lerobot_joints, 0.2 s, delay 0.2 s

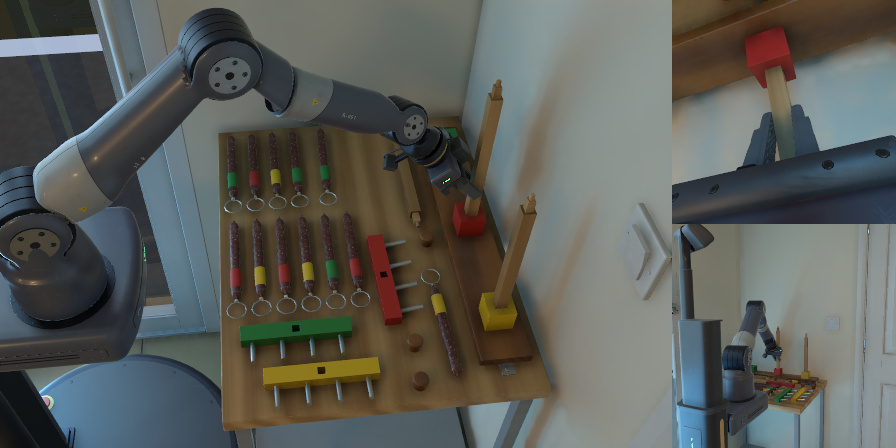R joints -14 61 59 -23 22 32, 767 140 130, 64 1 -76, 0 100 1, 19. Torso joints 536. Base. Camera 412 -746 1078, 8 65 -75, 99 -11 1
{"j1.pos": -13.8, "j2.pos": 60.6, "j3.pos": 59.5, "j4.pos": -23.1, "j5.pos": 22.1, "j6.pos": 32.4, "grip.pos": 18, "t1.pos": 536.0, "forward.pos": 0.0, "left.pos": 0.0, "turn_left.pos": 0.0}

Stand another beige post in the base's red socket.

{"j1.pos": -13.8, "j2.pos": 62.6, "j3.pos": 59.6, "j4.pos": -25.3, "j5.pos": 20.1, "j6.pos": 34.8, "grip.pos": 0, "t1.pos": 536.0, "forward.pos": 0.0, "left.pos": 0.0, "turn_left.pos": 0.0}
